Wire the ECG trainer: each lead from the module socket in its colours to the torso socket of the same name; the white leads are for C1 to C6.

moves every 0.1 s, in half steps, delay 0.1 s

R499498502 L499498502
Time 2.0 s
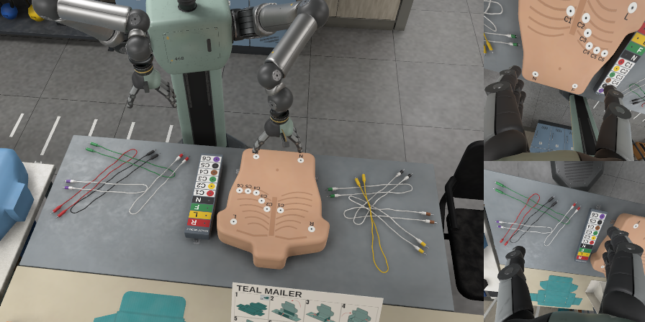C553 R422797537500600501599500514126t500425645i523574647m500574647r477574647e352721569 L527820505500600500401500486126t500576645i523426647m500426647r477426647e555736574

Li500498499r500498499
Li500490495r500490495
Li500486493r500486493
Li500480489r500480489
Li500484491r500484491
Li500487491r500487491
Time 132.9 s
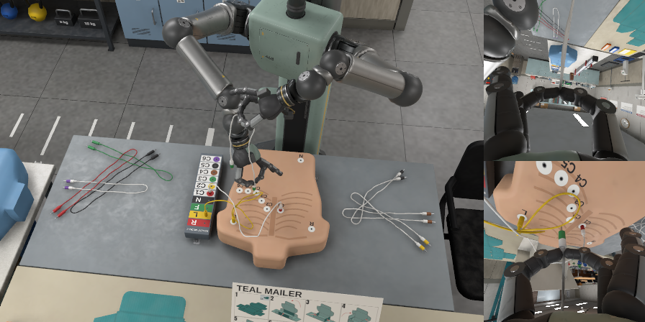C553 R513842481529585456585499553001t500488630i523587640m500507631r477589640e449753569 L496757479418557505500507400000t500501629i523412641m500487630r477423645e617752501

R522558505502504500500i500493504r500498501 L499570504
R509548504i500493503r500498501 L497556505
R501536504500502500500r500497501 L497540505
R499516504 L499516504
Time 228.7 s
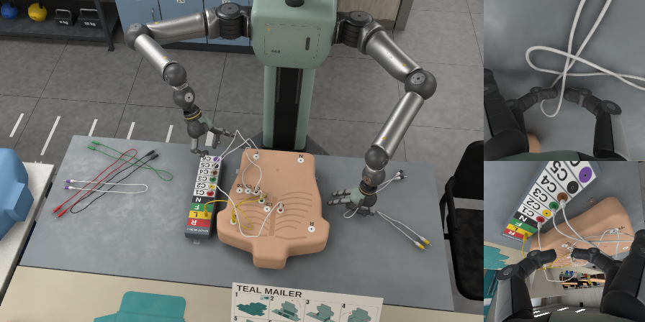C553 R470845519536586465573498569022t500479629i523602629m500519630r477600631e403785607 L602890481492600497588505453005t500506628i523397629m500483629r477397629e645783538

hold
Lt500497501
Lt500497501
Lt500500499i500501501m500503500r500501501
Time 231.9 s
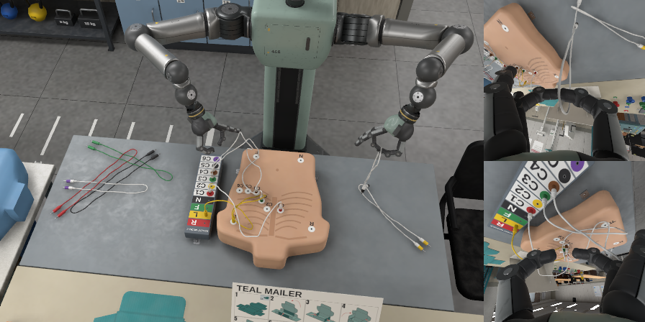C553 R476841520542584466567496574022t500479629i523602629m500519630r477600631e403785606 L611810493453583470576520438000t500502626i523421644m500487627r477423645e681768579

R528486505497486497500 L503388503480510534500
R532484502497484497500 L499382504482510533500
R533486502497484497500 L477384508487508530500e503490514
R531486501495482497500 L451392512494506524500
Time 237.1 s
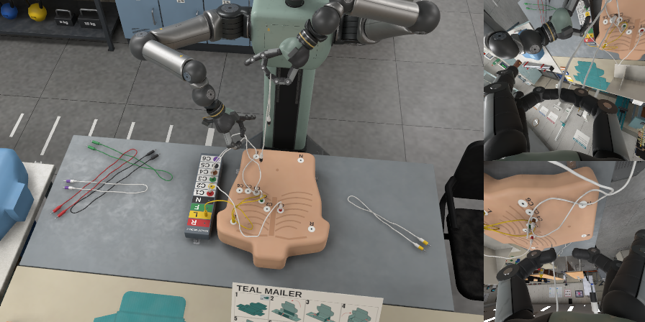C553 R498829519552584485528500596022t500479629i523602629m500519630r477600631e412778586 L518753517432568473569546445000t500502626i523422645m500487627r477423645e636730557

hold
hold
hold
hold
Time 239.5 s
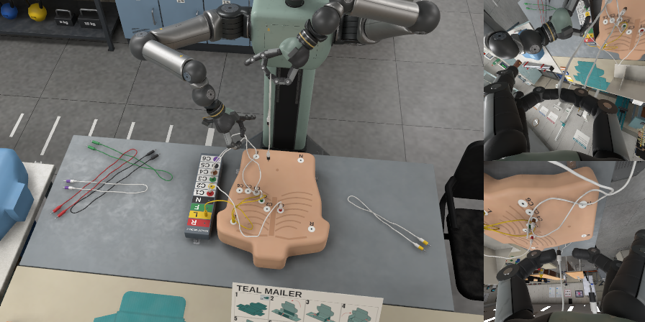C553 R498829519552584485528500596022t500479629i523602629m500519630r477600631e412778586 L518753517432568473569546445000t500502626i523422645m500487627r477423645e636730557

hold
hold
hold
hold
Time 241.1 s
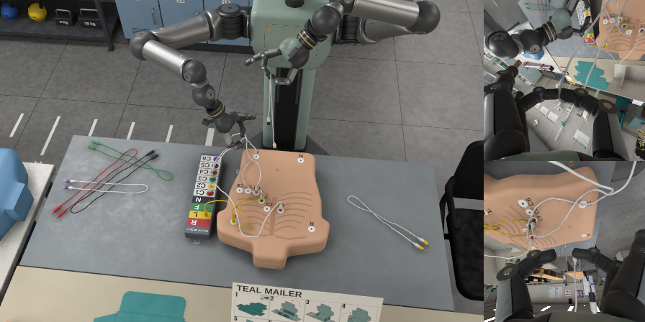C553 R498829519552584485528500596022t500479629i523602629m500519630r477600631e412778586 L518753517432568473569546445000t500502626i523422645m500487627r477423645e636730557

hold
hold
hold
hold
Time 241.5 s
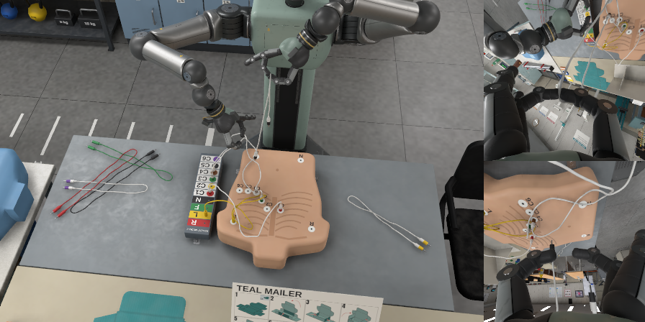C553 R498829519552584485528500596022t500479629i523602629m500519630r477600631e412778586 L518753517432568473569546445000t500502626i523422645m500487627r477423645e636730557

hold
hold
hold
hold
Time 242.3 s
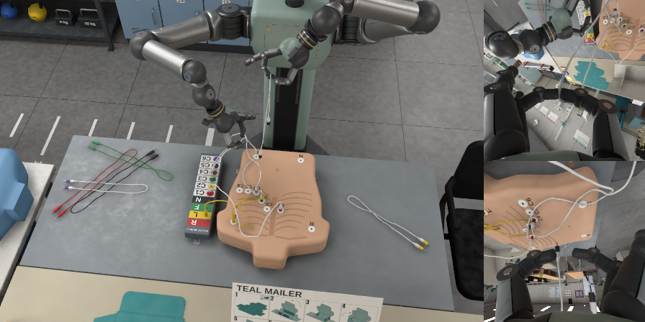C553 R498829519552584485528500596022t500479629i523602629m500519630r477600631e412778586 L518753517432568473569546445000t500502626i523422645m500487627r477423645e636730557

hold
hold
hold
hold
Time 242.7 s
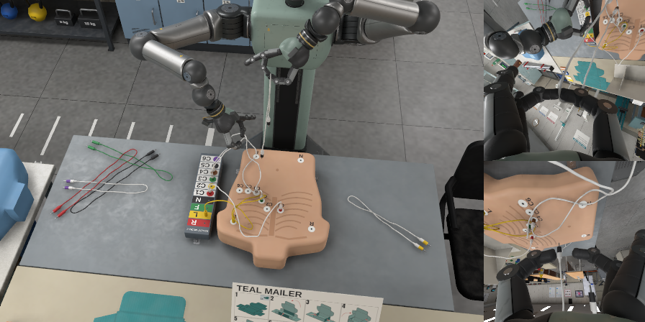C553 R498829519552584485528500596022t500479629i523602629m500519630r477600631e412778586 L518753517432568473569546445000t500502626i523422645m500487627r477423645e636730557

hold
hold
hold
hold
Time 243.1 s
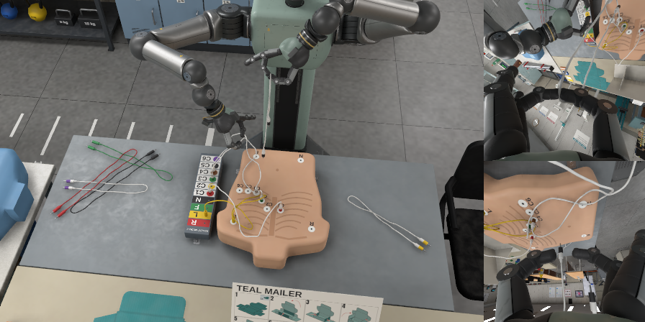C553 R498829519552584485528500596022t500479629i523602629m500519630r477600631e412778586 L518753517432568473569546445000t500502626i523422645m500487627r477423645e636730557

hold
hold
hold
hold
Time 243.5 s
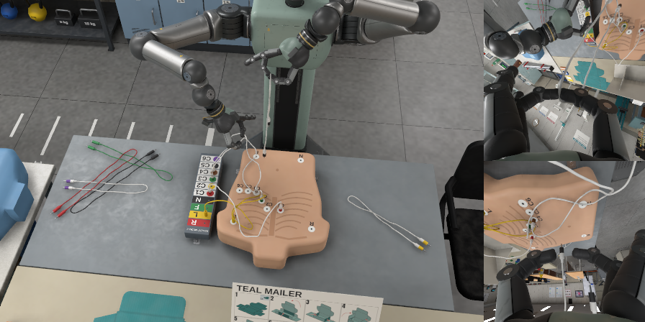C553 R498829519552584485528500596022t500479629i523602629m500519630r477600631e412778586 L518753517432568473569546445000t500502626i523422645m500487627r477423645e636730557

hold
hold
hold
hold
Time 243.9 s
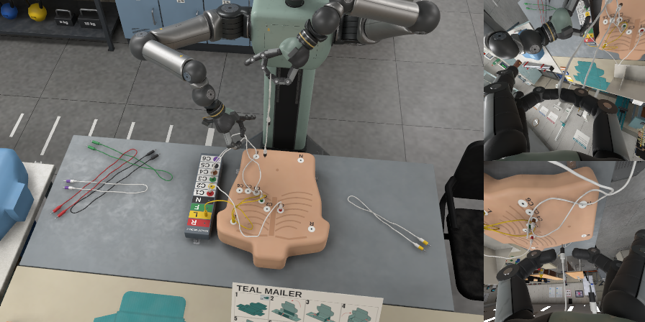C553 R498829519552584485528500596022t500479629i523602629m500519630r477600631e412778586 L518753517432568473569546445000t500502626i523422645m500487627r477423645e636730557

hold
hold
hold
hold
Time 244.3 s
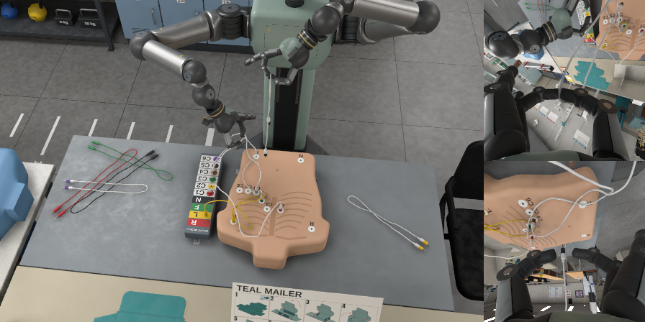C553 R498829519552584485528500596022t500479629i523602629m500519630r477600631e412778586 L518753517432568473569546445000t500502626i523422645m500487627r477423645e636730557

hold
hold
R517492494
R532484488
R541484484499500502500
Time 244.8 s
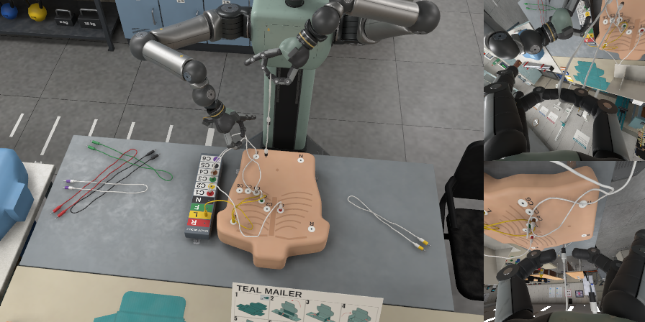C553 R500828518553584485528500596022t500479629i523602629m500519630r477600631e414777583 L518753517432568473569546445000t500502626i523422645m500487627r477423645e636730557

R544486485
R540490488
R535492491e520490474
R526496496
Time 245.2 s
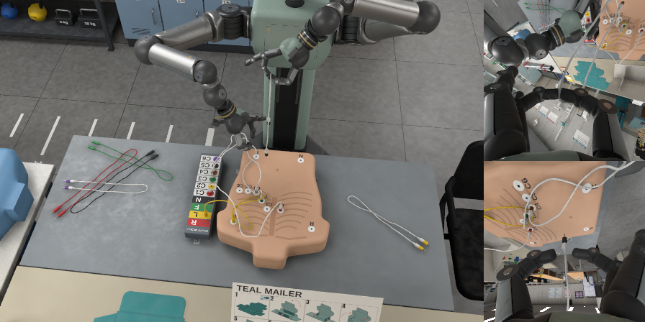C553 R509826515552584485528500596022t500479629i523602629m500519630r477600631e419775577 L518753517432568473569546445000t500502626i523422645m500487627r477423645e636730557

R516498498
hold
R502498501
hold
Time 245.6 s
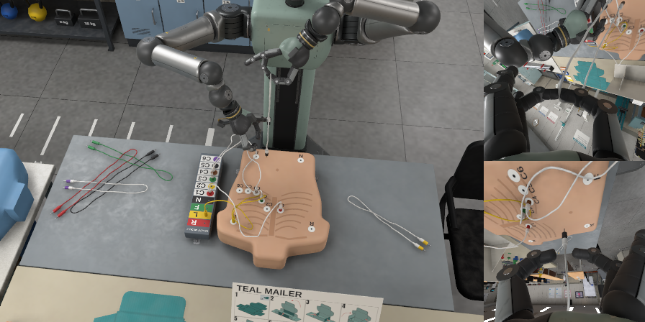C553 R511826514552584485528500596022t500479629i523602629m500519630r477600631e420774575 L518753517432568473569546445000t500502626i523422645m500487627r477423645e636730557

hold
R515512501
R526524498
R534526496500500498500
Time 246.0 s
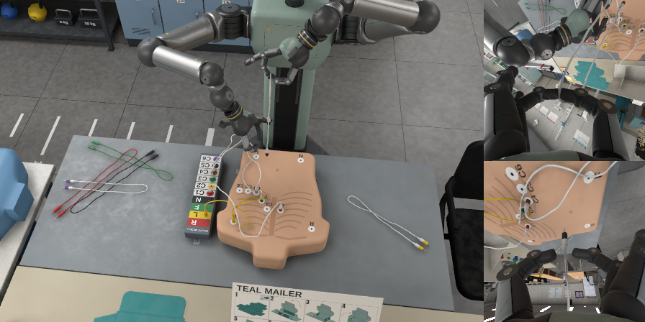C553 R514829513552584485528500596022t500479629i523602629m500519630r477600631e422776574 L518753517432568473569546445000t500502626i523422645m500487627r477423645e636730557

R536518495
R526510496
R516504498t500502500m500499500r500502498
R508500500t500505500m500495500
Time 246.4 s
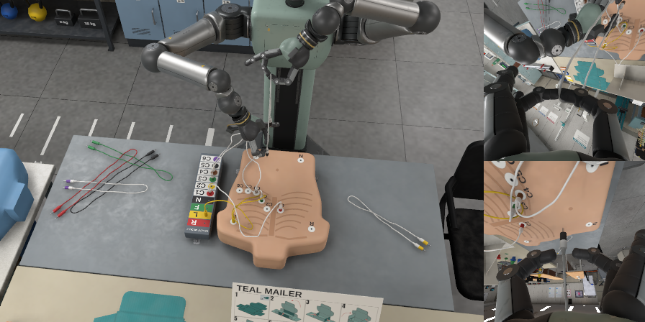C553 R520832512553584485528500596022t500479629i523602629m500519630r477600631e424777570 L518753517432568473569546445000t500502626i523422645m500487627r477423645e636730557

hold
Rt500504500m500495500
Rt500503500m500495500
Rt500503500m500495500
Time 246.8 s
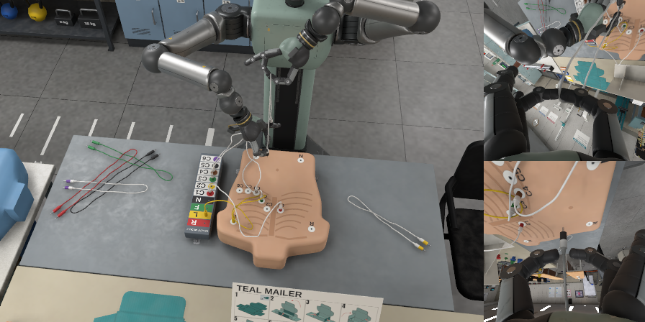C553 R520832512553584484528500596012t500484629i523602629m500513630r477600632e425777570 L518753517432568473569546445000t500502626i523422645m500487627r477423645e636730557

Rt500503500m500495500
Rt500504500m500495500
Rt500504500m500495500
Rt500504500m500495500
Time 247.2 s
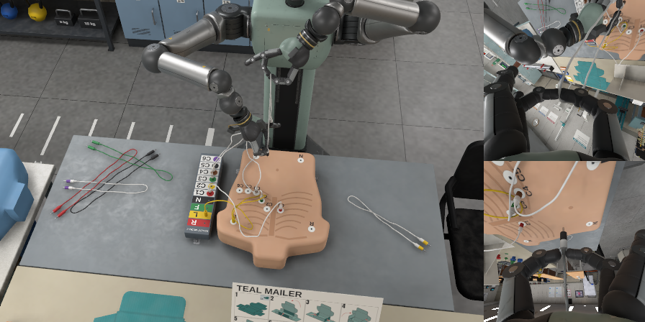C553 R520832512553584484528500596002t500488629i523602629m500507631r477600632e425777570 L518753517432568473569546445000t500502626i523422645m500487627r477423645e636730557

Rt500504500
Rt500502500m500499500
Rt500504497i500498502m500493495r500502498
Rt500509493i500494505m500485489r500499501
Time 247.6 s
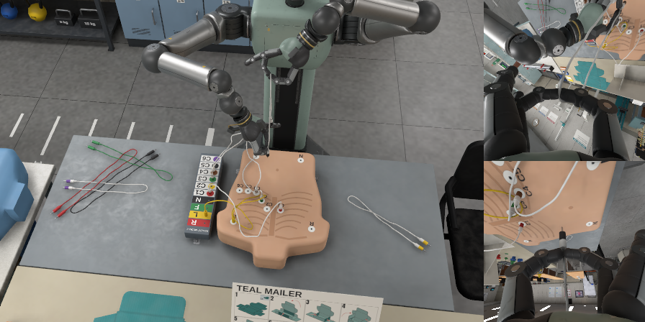C553 R520832512553584484528500596000t500489630i523602629m500507631r477600632e425777570 L518753517432568473569546445000t500502626i523422645m500487627r477423645e636730557

Rt500513491m500479485r500495504
Ri500494505r500494505
Ri500494505r500493505
Ri500494505r500494504
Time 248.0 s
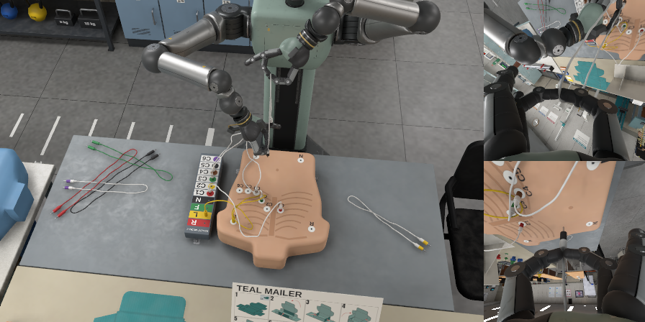C553 R520832512553584484528500596000t500489630i523595636m500506631r477593637e425777570 L518753517432568473569546445000t500502626i523422645m500487627r477423645e636730557

Rt500514490i500493505
Rr500497502
Rt500509493i500501499m500486490r500501499
Rt500501497i500508494m500498496r500508494
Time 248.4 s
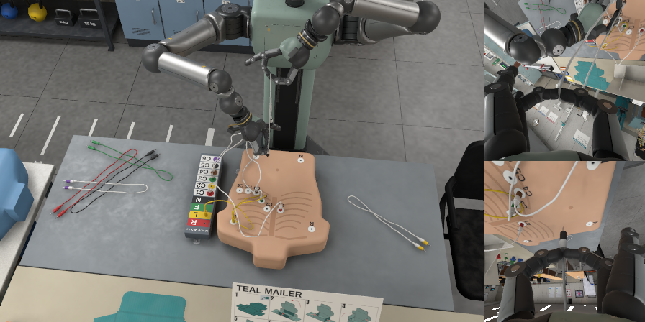C553 R520832512553584484528500596000t500489630i523589640m500506631r477589639e425777570 L518753517432568473569546445000t500502626i523422645m500487627r477423645e636730557

Rt500496499i500512490m500507499r500511492
Rt500495499i500509493m500509499r500511491
Rt500494500i500507494m500510501r500507494
Rt500497500m500505501
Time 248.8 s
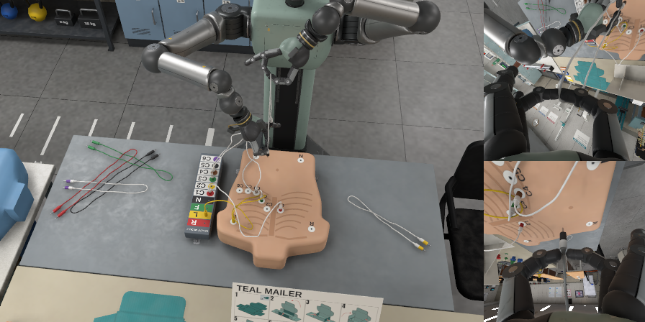C553 R520832512553584484528500596010t500485629i523601630m500513630r477600632e425777570 L518753517432568473569546445000t500502626i523422645m500487627r477423645e636730557

Rr500504496
R499498504t500499500i500502498r500504496
R483490508t500496500m500504500
R466480513t500495500
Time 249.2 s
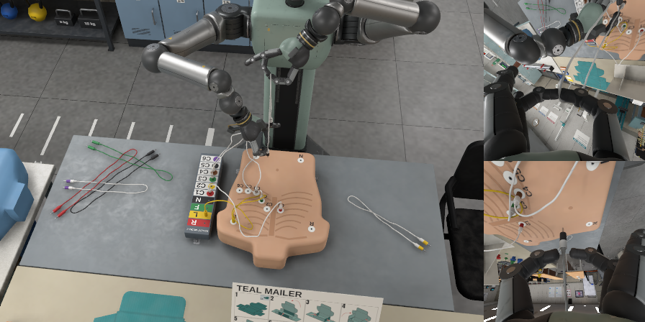C553 R519831513553584484528500596015t500483629i523601631m500516631r477599632e423777571 L518753517432568473569546445000t500502626i523422645m500487627r477423645e636730557

R462468514
R468462512
R483474508
hold
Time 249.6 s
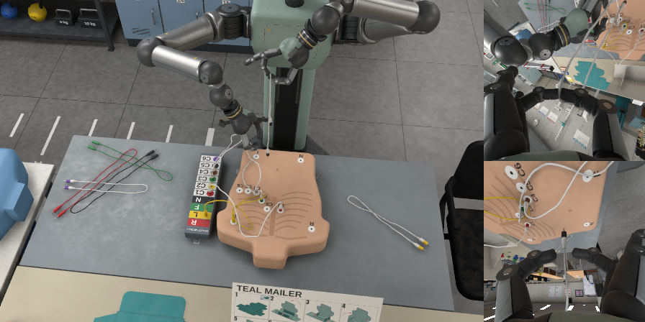C553 R512825515553583484528500596022t500479628i523601631m500519631r477599632e420775576 L518753517432568473569546445000t500502626i523422645m500487627r477423645e636730557

R502498501
hold
hold
hold
R514514499
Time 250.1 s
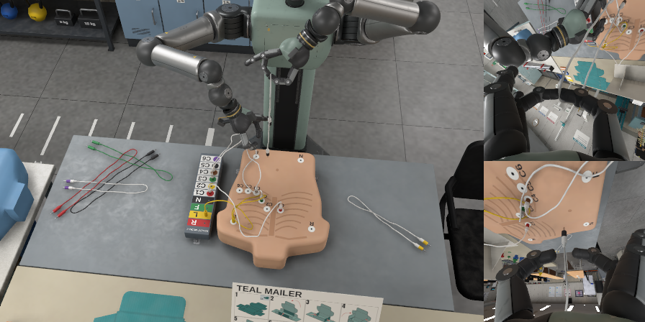C553 R512825515553584484528500596022t500479628i523601631m500519631r477599632e420775576 L518753517432568473569546445000t500502626i523422645m500487627r477423645e636730557

R528530495500500502500
R535532493
R537522491e526502473
R530514495
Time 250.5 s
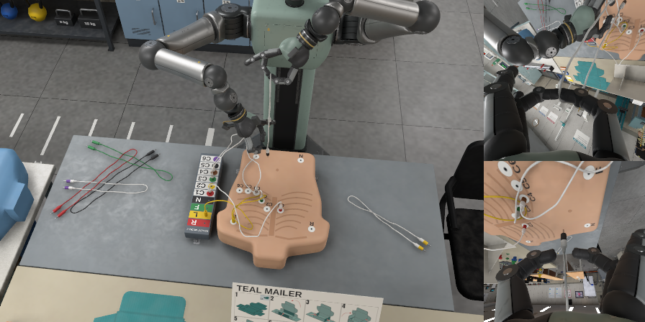C553 R519831513552584485528500596022t500479628i523601631m500519631r477599632e424777571 L518753517432568473569546445000t500502626i523422645m500487627r477423645e636730557

R518506498t500503501i500502498m500498500r500503497
R508502500500500500500t500506501m500495500
Rt500506500
Ri500502498m500495500
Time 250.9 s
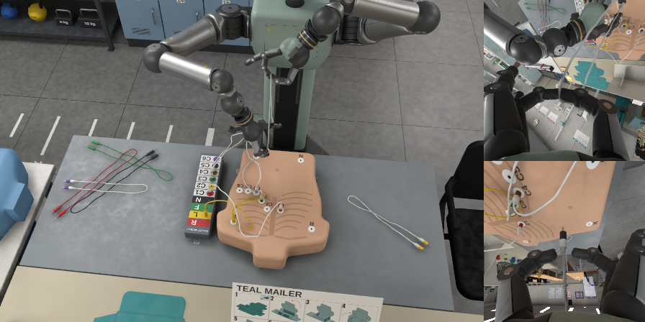C553 R521832512552584485528500596015t500483629i523601631m500516631r477598633e426777569 L518753517432568473569546445000t500502626i523422645m500487627r477423645e636730557

Rt500503500m500495500r500504496
Rt500503500m500495500
Rt500503500m500495500
Rt500504500m500495500
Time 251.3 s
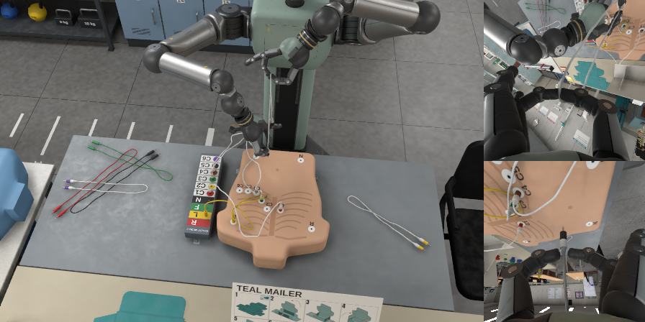C553 R521832512552584485528500596007t500486629i523600631m500510631r477598633e426777569 L518753517432568473569546445000t500502626i523422645m500487627r477423645e636730557

Rt500504500m500495500
Rt500504500m500495500
Rt500502498i500502498m500496497
Rt500507495i500499500m500488492r500502498
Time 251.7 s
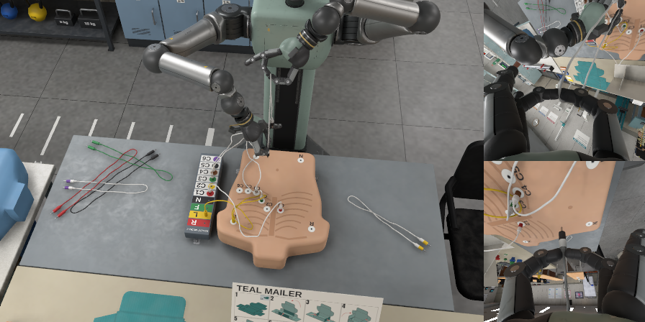C553 R521832512552584485528500596002t500488630i523600631m500508632r477598633e426777569 L518753517432568473569546445000t500502626i523422645m500487627r477423645e636730557

Rt500512492i500497503m500481487r500499501
Rt500513491i500494505m500480485r500496503
Ri500494504r500495504
Ri500494504r500495504
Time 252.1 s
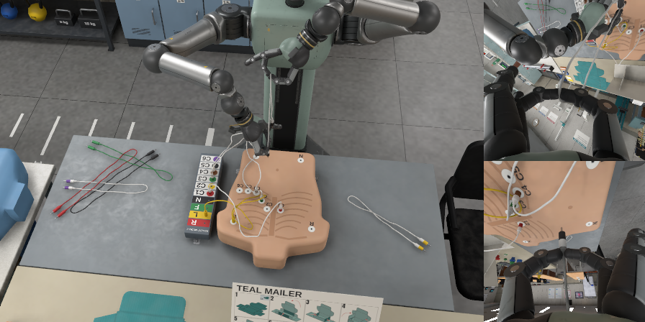C553 R521832512552584485528500596001t500488630i523596635m500507631r477595636e426777569 L518753517432568473569546445000t500502626i523422645m500487627r477423645e636730557

Ri500495503r500494504
Ri500493504r500496503
hold
R498498500i500493504r500497502
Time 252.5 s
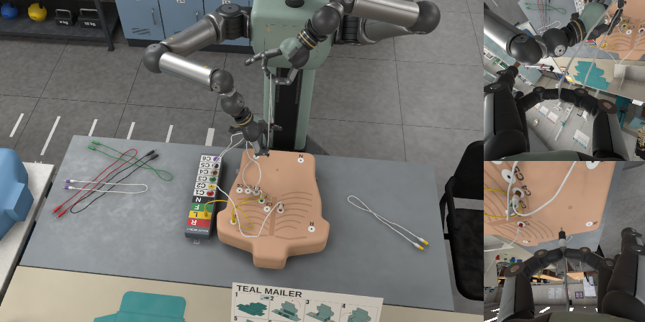C553 R521832512552584485528500596001t500488629i523588640m500507631r477590640e426777569 L518753517432568473569546445000t500502626i523422645m500487627r477423645e636730557

R486498485500506500500i500494503r500499500 L501502504
R471500468502514501500i500494503 L501510504
R457508451502522501500r500499500 L500522502
R448516441503530503500i500496502r500496502 L502538501
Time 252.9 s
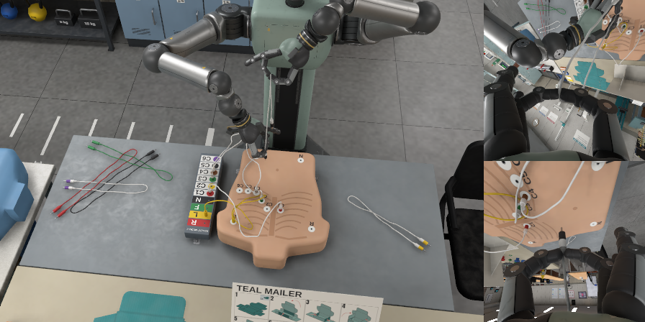C553 R517832507550585482534499594001t500488629i523581644m500507631r477588640e425777569 L518754517432568473569546445000t500502626i523422645m500487627r477423645e636731556

R446538439503534503500r500494503 L502568501e515526484
R451558444503534503500 L500590502e517534479
R466566461503530503500r500495502 L500592502e515538476
R483564480503524503500r500495502 L501582504
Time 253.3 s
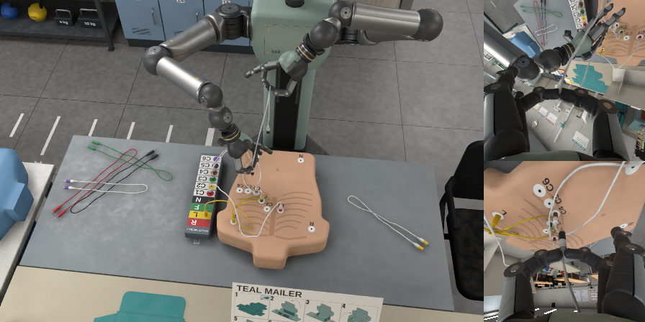C553 R505843493543586474557497582001t500488629i523578645m500507631r477582643e426782568 L518771517432568473569546445000t500502626i523422645m500487627r477423645e640738552

R494550493500516502500 L503560503
R498538500499510502500 L503542503
R501520504498506500500 L501522504
R501504504500502500500
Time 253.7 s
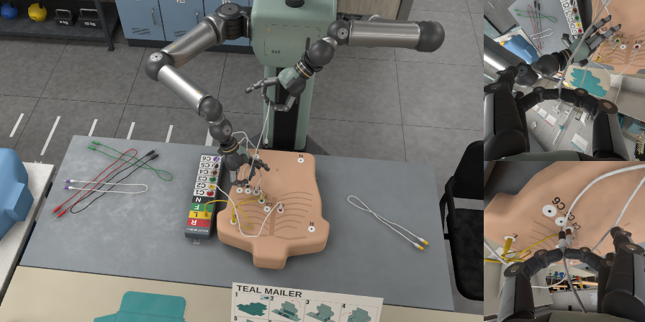C553 R504854491539587469566497575001t500488629i523578645m500507631r477578645e426786568 L518783517432568473569546445000t500502626i523422645m500487627r477423645e641742550

hold
hold
hold
hold
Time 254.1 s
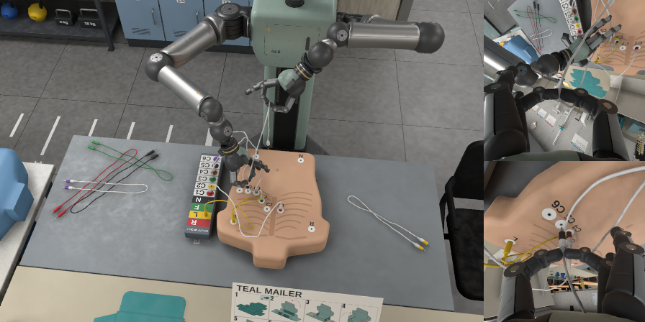C553 R503854491539587470566497575001t500488629i523578645m500507631r477578645e426786568 L518783517432568473569546445000t500502626i523422645m500487627r477423645e641742549

hold
hold
L503500503
R502502501 L503506503
R502504500 L500510502
